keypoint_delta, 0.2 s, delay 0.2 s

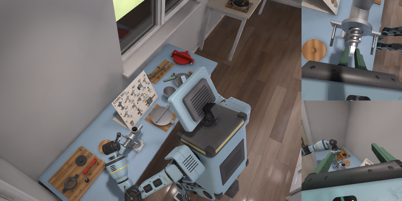R 96 1008 847, -96 7 -28, -29 -41 86, 110. L -204 1385 650, 29 85 44, 83 0 -55, 17. Base. Camera 1561, -1 80 60, 100 1 0

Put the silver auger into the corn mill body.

R500500500 L501500503486500509515500490
